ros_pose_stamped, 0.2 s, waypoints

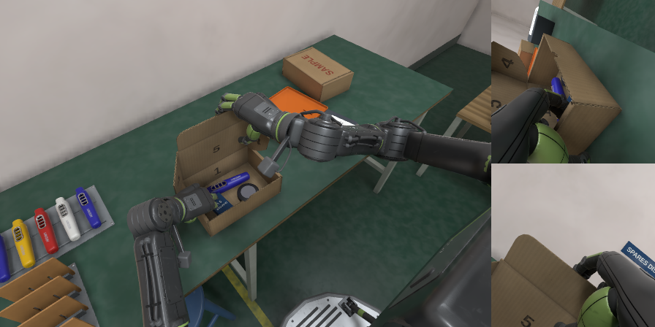R 536 29 1011, 64 10 -76, 75 14 65, 61, tips 15 9 124, 24 85 126, 7 85 126, -10 40 66, -21 39 60. L 525 169 793, 44 -3 -90, 7 100 0, 44, tips 15 -17 124, 24 -76 125, 6 -76 125, -10 -40 65, -21 -39 59. Base. Camera 136 282 1445, 52 -37 -77, -61 -79 -3
right_pose: {position: {x: 0.5365, y: 0.0289, z: 1.0114}, orientation: {x: 0.603, y: 0.719, z: 0.261, w: 0.226}}
right_gripper: {position: 0.0610}
right_thumb: {thumb_x: 0.0148, thumb_y: 0.0090, thumb_z: 0.1240}
right_index: {index_x: 0.0236, index_y: 0.0852, index_z: 0.1256}
right_middle: {middle_x: 0.0068, middle_y: 0.0848, middle_z: 0.1255}
right_ring: {ring_x: -0.0099, ring_y: 0.0404, ring_z: 0.0662}
right_little: {little_x: -0.0214, little_y: 0.0387, little_z: 0.0601}
left_pose: {position: {x: 0.5254, y: 0.1686, z: 0.7935}, orientation: {x: 0.033, y: 0.974, z: -0.008, w: 0.225}}
left_gripper: {position: 0.0443}
left_thumb: {thumb_x: 0.0152, thumb_y: -0.0171, thumb_z: 0.1240}
left_index: {index_x: 0.0235, index_y: -0.0764, index_z: 0.1252}
left_middle: {middle_x: 0.0062, middle_y: -0.0763, middle_z: 0.1254}
left_ring: {ring_x: -0.0099, ring_y: -0.0397, ring_z: 0.0652}
left_little: {little_x: -0.0211, little_y: -0.0391, little_z: 0.0594}
base: {forward: 0.0000, left: 0.0000, turn_left: 0.000}

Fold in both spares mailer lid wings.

right_pose: {position: {x: 0.5044, y: 0.0301, z: 0.9940}, orientation: {x: 0.604, y: 0.720, z: 0.257, w: 0.225}}
right_gripper: {position: 0.0609}
right_thumb: {thumb_x: 0.0149, thumb_y: 0.0091, thumb_z: 0.1240}
right_index: {index_x: 0.0236, index_y: 0.0840, index_z: 0.1257}
right_middle: {middle_x: 0.0068, middle_y: 0.0852, middle_z: 0.1249}
right_ring: {ring_x: -0.0099, ring_y: 0.0405, ring_z: 0.0661}
right_little: {little_x: -0.0213, little_y: 0.0387, little_z: 0.0601}
left_pose: {position: {x: 0.5251, y: 0.1706, z: 0.7810}, orientation: {x: 0.032, y: 0.977, z: -0.003, w: 0.211}}
left_gripper: {position: 0.0441}
left_thumb: {thumb_x: 0.0153, thumb_y: -0.0170, thumb_z: 0.1240}
left_index: {index_x: 0.0235, index_y: -0.0767, index_z: 0.1254}
left_middle: {middle_x: 0.0062, middle_y: -0.0761, middle_z: 0.1247}
left_ring: {ring_x: -0.0094, ring_y: -0.0405, ring_z: 0.0717}
left_little: {little_x: -0.0214, little_y: -0.0392, little_z: 0.0592}
base: {forward: 0.0000, left: 0.0001, turn_left: 0.000}
